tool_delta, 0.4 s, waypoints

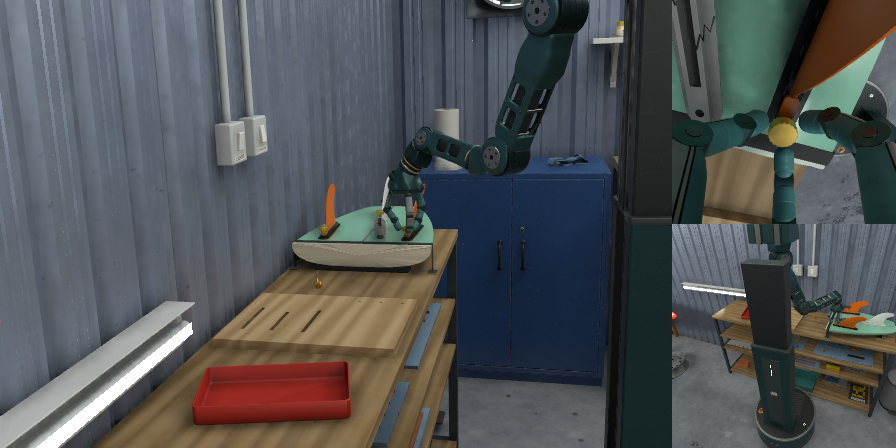R 171 470 1984, 0 100 0, 90 0 -44, 31, tips 0 -24 152, 20 12 152, -21 12 152. Base. Camera 587, -1 22 97, 100 4 0

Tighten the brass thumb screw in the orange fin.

R501500499500501401502t500499500i501501501m499500500 B500500500
